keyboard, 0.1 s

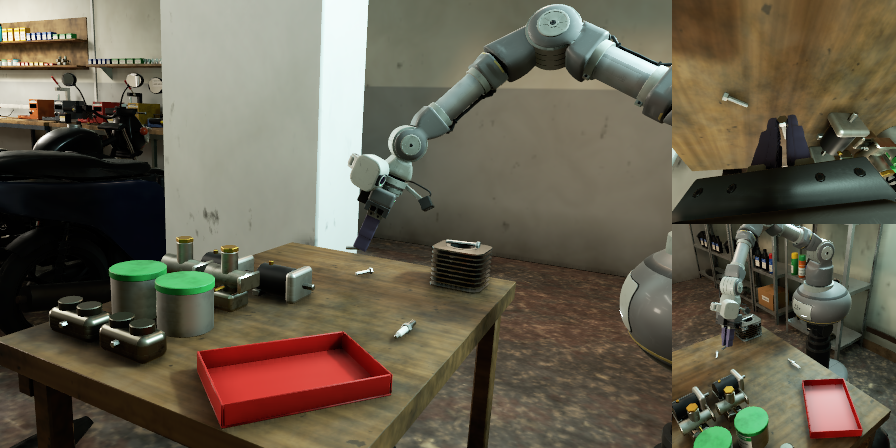R 64 266 1120, -36 93 0, -16 -6 -99, 13. Camera 356, 1 20 98, 100 -4 0

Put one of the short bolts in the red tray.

> a4 s23 i1 q1 x13
